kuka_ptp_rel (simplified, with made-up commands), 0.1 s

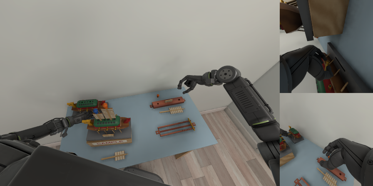R joints 47 34 -42 85 84 -69 0, 550 -99 326, -32 38 -87, 77 64 0, 22, tips 13 22 104, 20 57 106, 5 57 105, -8 33 56, -18 33 50. L joints -10 63 -39 70 17 29 -28, 388 469 67, 72 27 -64, -34 94 1, 10, tips 15 -23 91, 14 -55 92, 6 -36 63, -9 -34 56, -18 -33 50. Torso joints 926. Base. Head 15 52. Camera 126 20 789, 59 15 -79, 25 -97 0

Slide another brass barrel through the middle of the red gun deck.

R: GRIP(21.9)
L: PTP_REL {A1 -0.07, A2 -0.12, A3 0.08, A4 -0.21, A5 -0.14, A6 0.22, A7 -0.40}
L: GRIP(2.3)
